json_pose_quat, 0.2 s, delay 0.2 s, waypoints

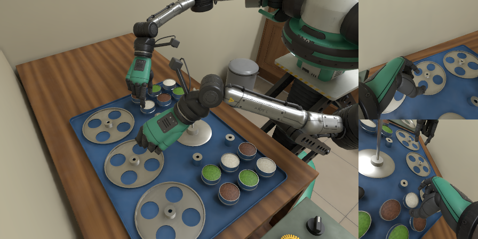R 624 -172 892, -1 -1 -100, 64 77 -1, 42, tips 15 8 125, 15 86 125, 7 43 75, -10 40 66, -22 39 60. L 691 56 941, 4 -43 -90, -99 -14 2, 26, tips 15 -18 124, 15 -75 125, 6 -43 74, -10 -40 66, -22 -39 60. Camera 814 461 1410, -32 -64 -69, -89 45 -1
{"right": {"position": [0.624, -0.172, 0.892], "rotation": [0.005, -0.340, -0.940, 0.006], "gripper": 0.042, "thumb": [0.015, 0.008, 0.125], "index": [0.015, 0.086, 0.125], "middle": [0.007, 0.043, 0.075], "ring": [-0.010, 0.040, 0.066], "little": [-0.022, 0.039, 0.060]}, "left": {"position": [0.691, 0.056, 0.941], "rotation": [0.150, 0.738, -0.638, 0.159], "gripper": 0.026, "thumb": [0.015, -0.018, 0.124], "index": [0.015, -0.075, 0.125], "middle": [0.006, -0.043, 0.074], "ring": [-0.010, -0.040, 0.066], "little": [-0.022, -0.039, 0.060]}}

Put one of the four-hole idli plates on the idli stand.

{"right": {"position": [0.623, -0.172, 0.892], "rotation": [0.005, -0.341, -0.940, 0.006], "index": [0.015, 0.087, 0.125], "ring": [-0.010, 0.040, 0.067]}, "left": {"position": [0.736, 0.029, 0.889], "rotation": [0.171, 0.741, -0.621, 0.191], "index": [0.015, -0.074, 0.125], "middle": [0.006, -0.044, 0.074]}}
